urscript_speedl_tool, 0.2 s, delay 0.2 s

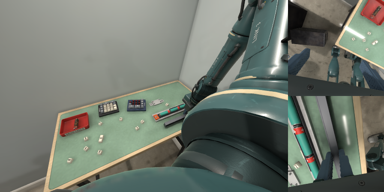R 238 468 380, -7 99 16, 42 17 -89, 15. L -401 192 91, 0 100 0, 77 0 64, 110. Base. Head -39 41. Camera 1307, 0 66 75, 100 0 0

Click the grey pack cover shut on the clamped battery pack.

speedl(in_tool([0.006, 0.004, 0.006, 0.59, -0.02, 0.01]), a=5) # right
rq_move(234) # right
speedl(in_tool([0.000, 0.000, 0.000, 0.00, 0.00, 0.00]), a=5) # left
rq_move(0) # left
set_base([0.000, 0.000, 0.00])
set_head([0.00, 0.00])
